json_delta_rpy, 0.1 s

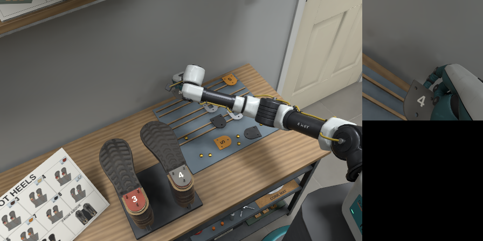R 450 -737 867, 1 0 -100, 31 -95 0, 42, tips 14 8 121, 16 85 120, 6 45 63, -10 43 56, -22 42 51. Base. Camera 532 211 1956, -4 -59 -81, -98 17 -7

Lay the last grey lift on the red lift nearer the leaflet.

{"arm": {"position": {"x": -0.2, "y": 0.4, "z": 8.4}, "grip": 0.27}}
